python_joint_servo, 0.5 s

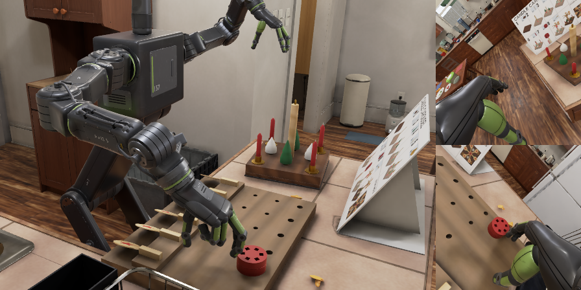R joints 82 73 -81 60 105 -56 -31, 535 -564 91, 0 1 -100, 98 21 0, 76, tips 15 1 125, 24 93 125, 6 92 125, -10 40 67, -22 39 60. L joints 120 83 -71 125 96 -100 42, 340 338 321, 0 0 -100, -100 0 0, 96, tips 15 12 123, 21 -106 124, 4 -106 125, -13 -107 122, -28 -104 102. Torso joints 459. Base. Camera 813 -1186 563, -37 85 -37, 91 41 3
right.servo_j([1.424, 1.265, -1.415, 1.043, 1.841, -0.985, -0.533])
right.gripper.move(0.076)
right.move_thumb(0.015, 0.001, 0.125)
right.move_index(0.024, 0.093, 0.125)
right.move_middle(0.006, 0.092, 0.125)
right.move_ring(-0.010, 0.040, 0.067)
right.move_little(-0.022, 0.039, 0.060)
left.servo_j([2.087, 1.453, -1.235, 2.179, 1.678, -1.751, 0.734])
left.gripper.move(0.096)
left.move_thumb(0.015, 0.012, 0.123)
left.move_index(0.021, -0.106, 0.124)
left.move_middle(0.004, -0.106, 0.125)
left.move_ring(-0.013, -0.107, 0.122)
left.move_little(-0.028, -0.104, 0.102)
torso.move(0.459)
base.move(0.000, 0.000, 0.000)

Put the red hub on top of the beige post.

right.servo_j([1.442, 1.083, -1.405, 0.906, 1.778, -0.984, -0.481])
right.move_thumb(0.015, 0.001, 0.124)
right.move_ring(-0.010, 0.040, 0.066)
right.move_little(-0.021, 0.039, 0.060)
left.servo_j([2.087, 1.453, -1.234, 2.180, 1.679, -1.752, 0.735])
